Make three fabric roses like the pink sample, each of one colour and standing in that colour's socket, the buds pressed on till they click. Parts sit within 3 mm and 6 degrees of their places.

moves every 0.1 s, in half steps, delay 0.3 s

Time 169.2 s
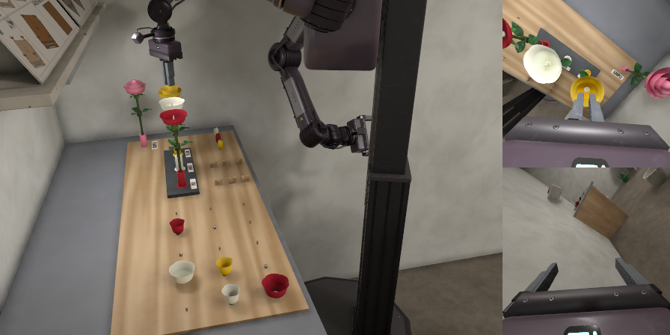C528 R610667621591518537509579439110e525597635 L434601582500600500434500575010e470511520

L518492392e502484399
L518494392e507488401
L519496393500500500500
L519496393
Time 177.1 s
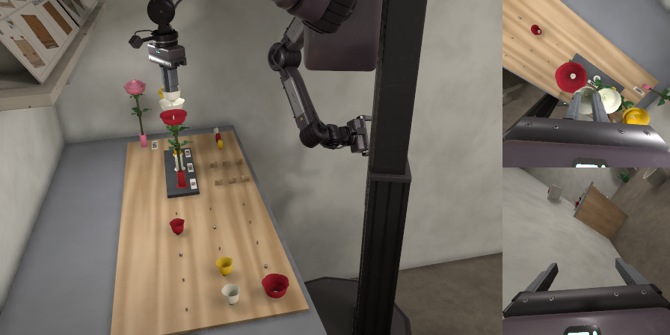C528 R610666621591518537509579439110e524597635 L441597550500600499434500575020e471506489

L501520509
L501514498
hold
hold
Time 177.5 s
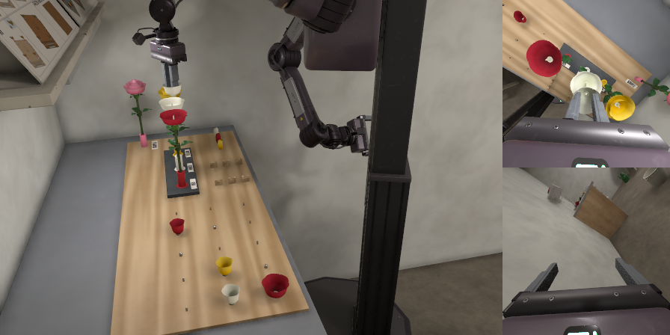C528 R610666621591518537509579439110e524598635 L440600562500600499434500575020e469508497

hold
hold
hold
L502498496
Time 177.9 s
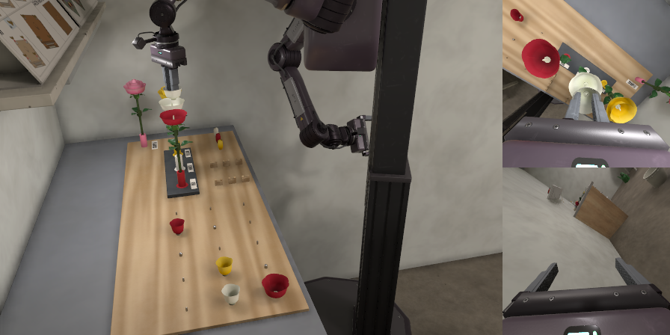C528 R610666621591518537509579439110e524598635 L440601562500600500434500575020e469509497

L502500494
hold
hold
L503498499
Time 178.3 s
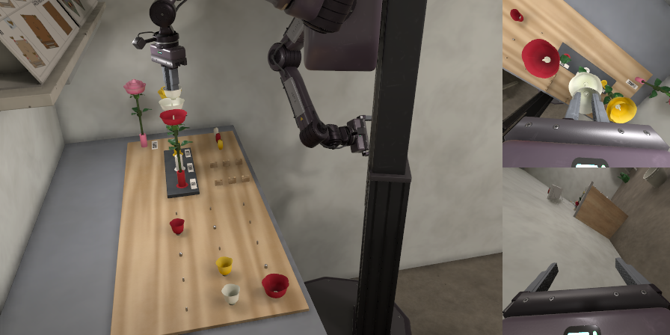C528 R610666621591518537509579439110e524598635 L440601561500600500434500575020e469509497

hold
L502498496
L499500493
L495502491
L495504491e501498503
L496506494
L501506498
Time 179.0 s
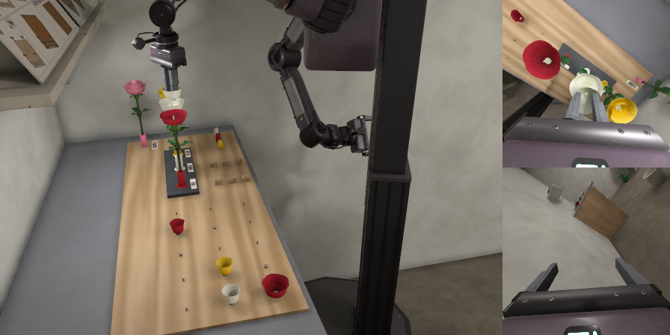C528 R610666621591518537509579439110e524598635 L439602561500600500434500575020e469509496

L503508499
L503510499
L503510499
L503510499
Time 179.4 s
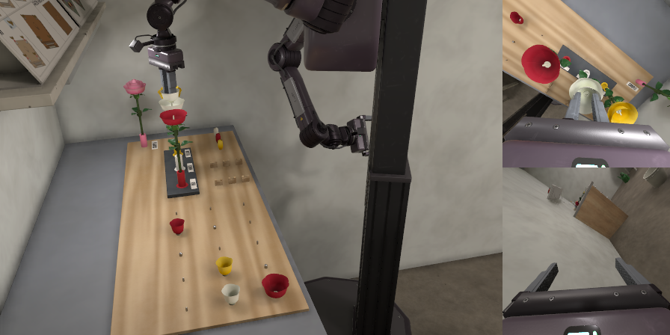C528 R610666621591518537509579439110e524598635 L438603560500600500434500575020e469509496

L501510498
L501510498
L503508499
L503508499
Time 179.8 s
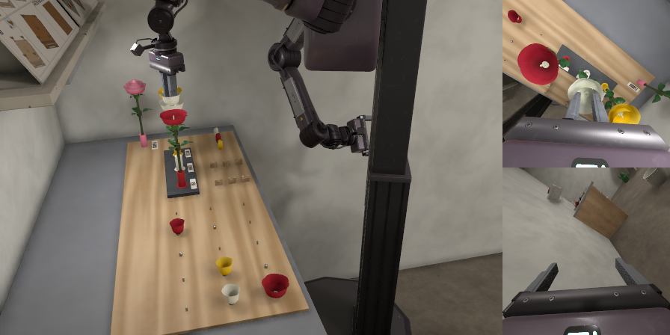C528 R610666621591518537509579439110e524598635 L438606560500600500434500575020e468510496

L503506499
hold
hold
L503498499500500500490
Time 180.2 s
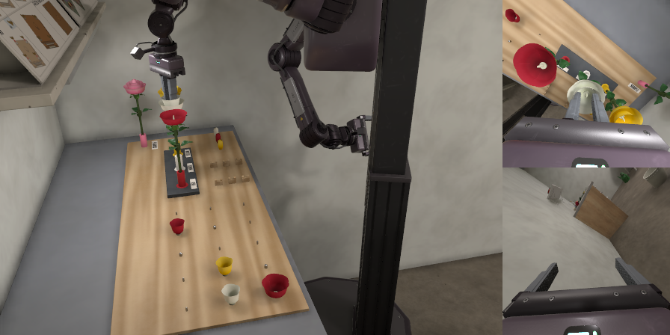C528 R610666621591518537509579439110e524598635 L438608560500600500434500575020e468512497

hold
hold
hold
hold
L503490499
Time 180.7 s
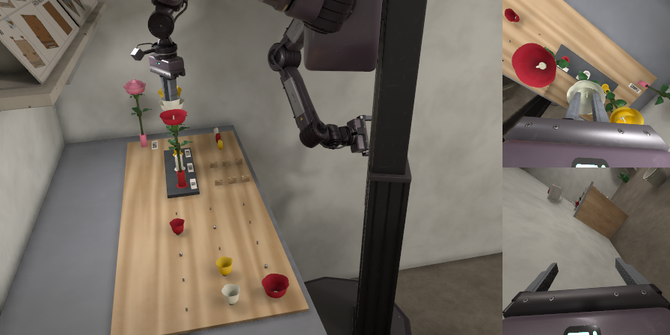C528 R610666621591518537509579439110e524598635 L438608560500600500434500575010e468512497

L503476499
L503462497
L505454493
L511458474
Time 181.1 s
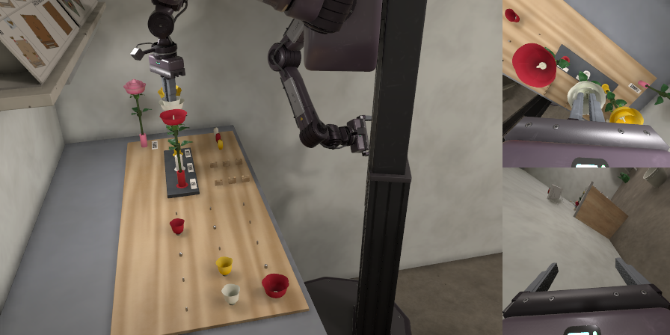C528 R610666621591518537509579439110e524598635 L438607560500600500434500575010e468510496

L519466450
L526482424e519486430
L531500407e523496414
L535514397e528508410
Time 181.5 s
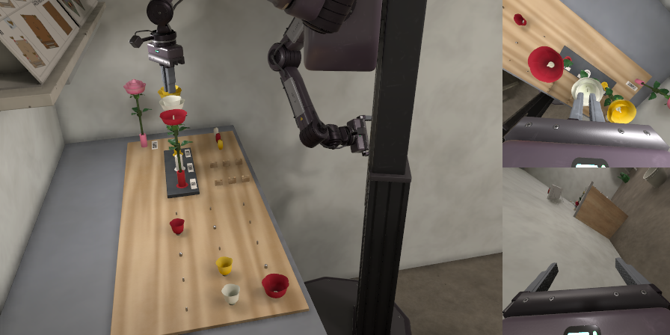C528 R610666621591518537509579439110e524598635 L440597554499600500434500575010e471506489

L534522399e531514411
L534526404e534518419
L534530406
L534532406
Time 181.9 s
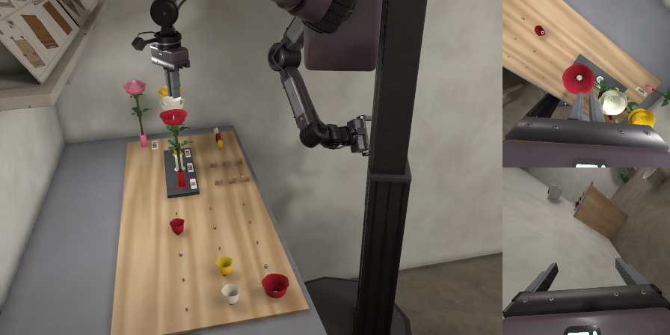C528 R610666621591518537509579440110e524598635 L446599536499600500434499575010e478507469

L534534406
L534536406
L534536406
L534536406
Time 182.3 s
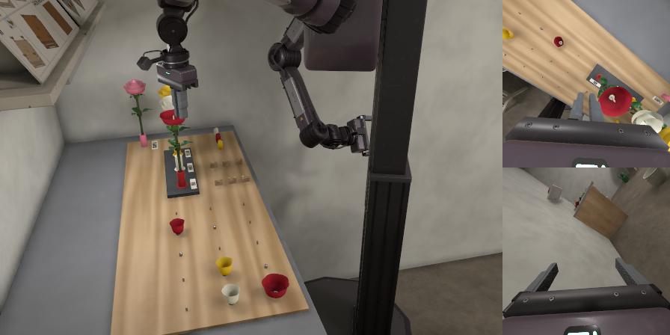C528 R610666621591518537509579440110e524597635 L454607512500600500434499575010e489514451

L535536408
L538536412
L538536412
L538536410e594566468
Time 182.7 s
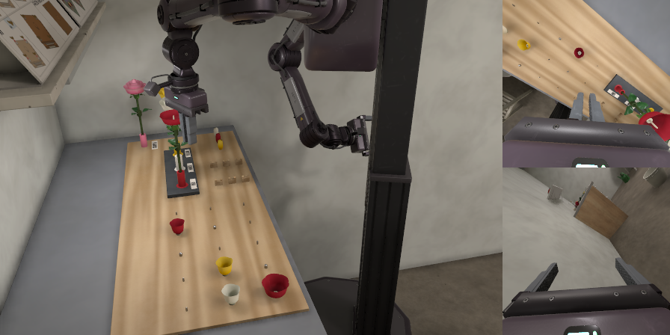C528 R610666620591518537509579440110e524597635 L460614493500600500434499575010e505527435

L540538411e594552477
L543538410e590520484
L544536408e582498491
L546534407e579478494
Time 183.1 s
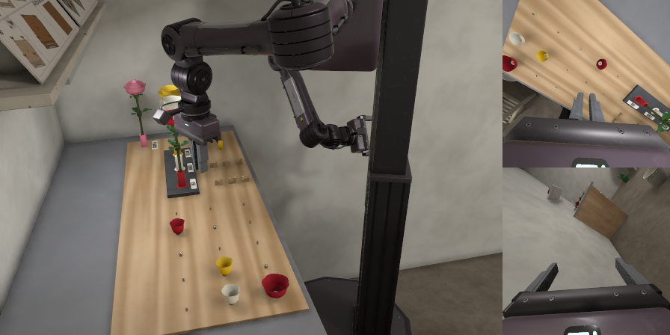C528 R609666620591518537509579440110e524597635 L468622474500600501434499575010e527541428

L549536410e570470499
L553536416e559474504
L556536419e560482506
L563536424e560492508
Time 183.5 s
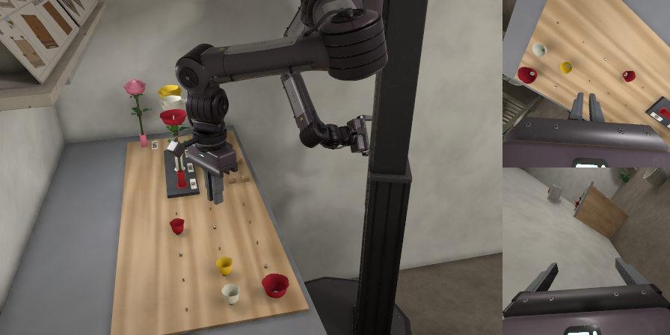C528 R610666621591518537509579440110e524597635 L480632451500600500434500575010e544538427

L569534429
L570534437
L568536442
L554534455e523498508
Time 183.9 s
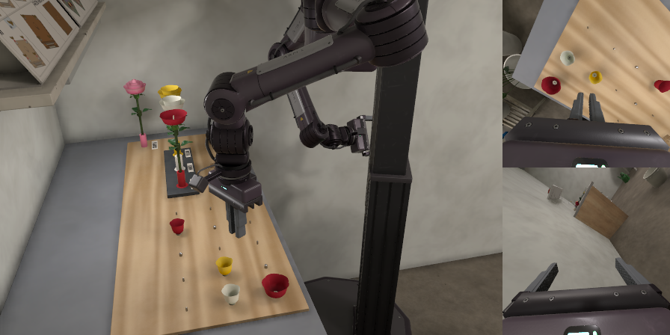C528 R609666620591518537509579440110e524597635 L491639436500600500434500575010e558535429

L537532470e516504504
L522520483
L509506495
hold
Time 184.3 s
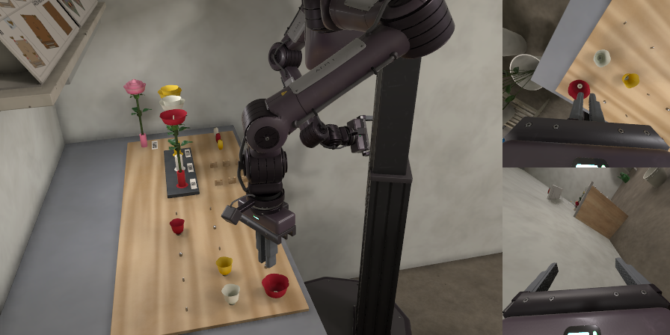C528 R610666620591518537509579440110e524598635 L504648424500600500434500575010e563534431

hold
hold
hold
L501498503
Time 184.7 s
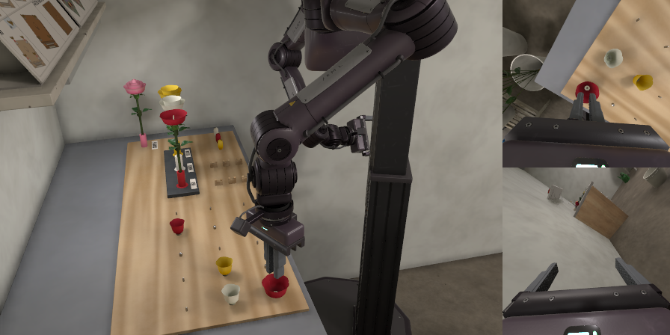C528 R610666621591518537509579440110e524597635 L506649423500600500434500575010e564534431

L500498504
hold
hold
L503514503
L505528504
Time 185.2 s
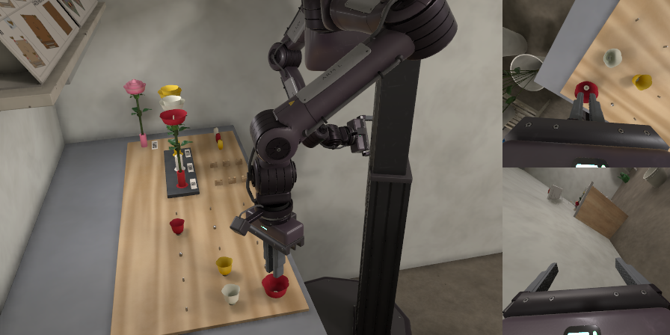C528 R610666620591518537509579440110e524597635 L505649423500600500434500575010e564534431

L504532502
L502528501
L501526503
L504522502500500500512
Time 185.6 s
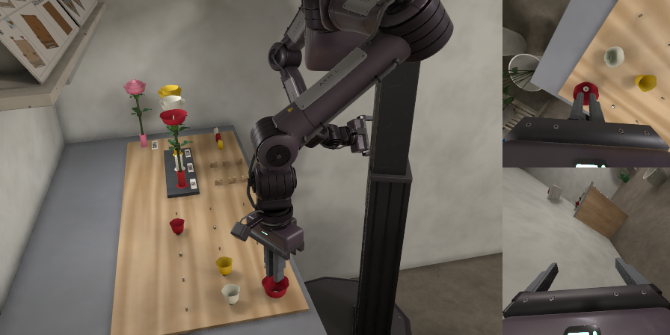C528 R610666620591518537509579440110e524597635 L506655423500600500434500575010e561535430

L504512502e498508499
hold
hold
hold
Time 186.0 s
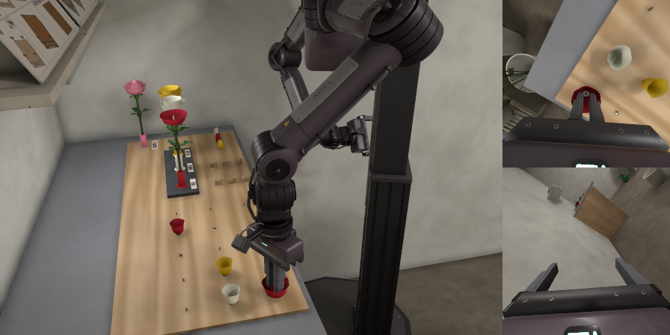C528 R609666620591518537509579440110e524597635 L506660424500600500434500575010e558537429

hold
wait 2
L502486501
L500474504
L488466517
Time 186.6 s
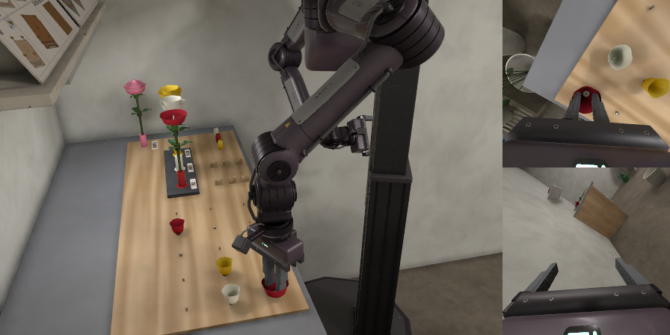C528 R610666620591518537509579440110e524597635 L506659424500600500434500575021e558537430

L475460533
L458454554
L443450567e477510492
L438448574
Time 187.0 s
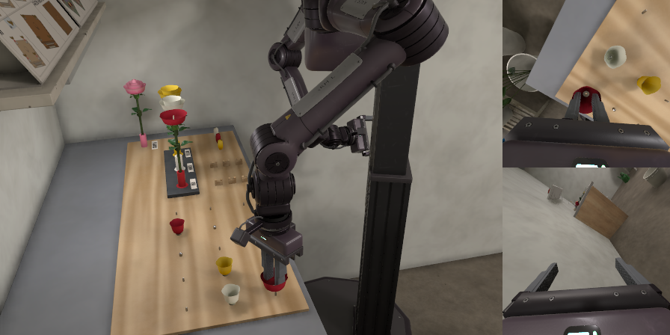C528 R610666620591518537509579440110e524597635 L503653427500600500434500575021e560535430

L437450576
L437452576
L439452576
L441452577
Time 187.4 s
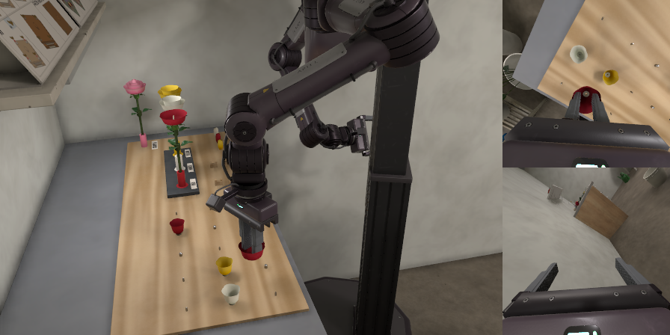C528 R610666621591518537509579440110e524597635 L491643440500600500434500575021e552537428

L442450580
L445450583
L449452585
L452452586
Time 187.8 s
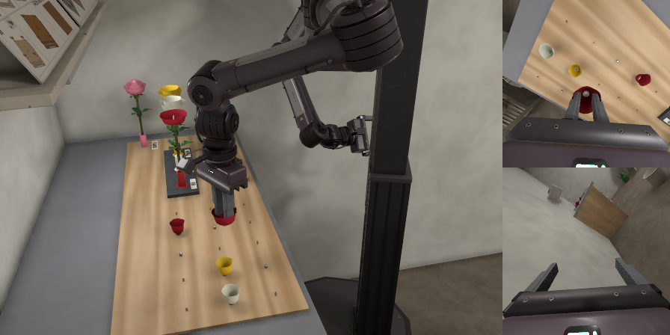C528 R609666620591518537509579440110e524597635 L477633457500600500434500575021e537537427

L456450588
Re500500500 L460452589e409484531
L464452589e413468537
L467450588e413458546
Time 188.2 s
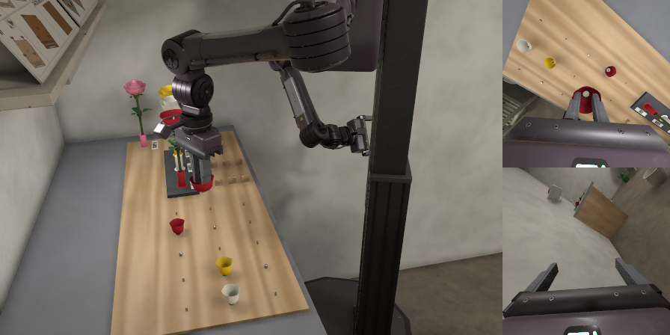C528 R609666620591518537509579440110e524597635 L465622475500600500434500575021e517537430

L472452592e416448554
L474452597e421436562
L476452596e430428572
L478454597e442420580
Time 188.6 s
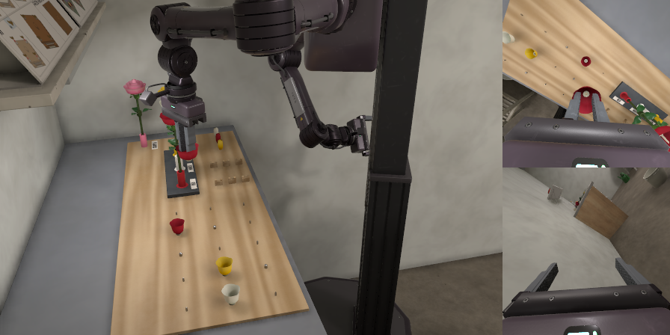C528 R609666621591518537509579440110e524597635 L456612494500600500434500575021e498528440

L478456597e451426585
L478462593e457442586
L479470589e461460581
L484488574e467482568
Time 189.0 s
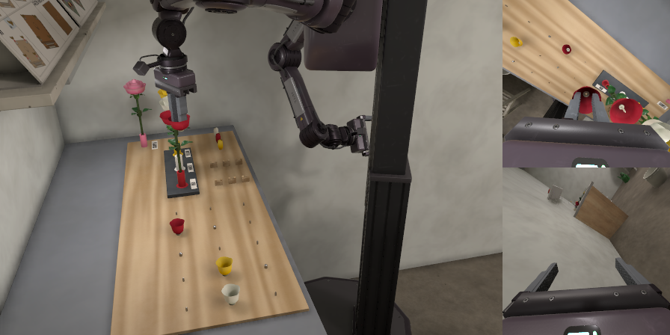C528 R610666621591518537509579440110e524598635 L449600518500600500434500575021e484512457

L489504556
L494516530
L498524510
L503518499
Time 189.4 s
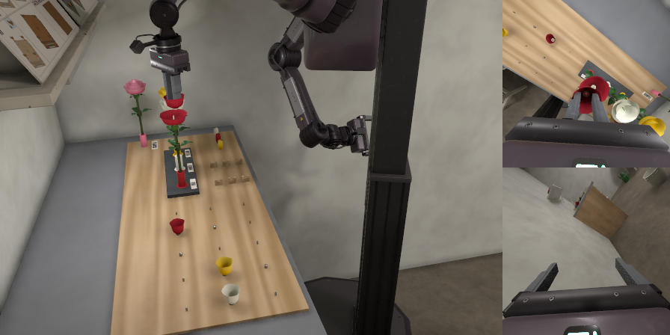C528 R610666621591518537509579439110e524597635 L445597533500600499434500575021e477506471

hold
hold
hold
hold
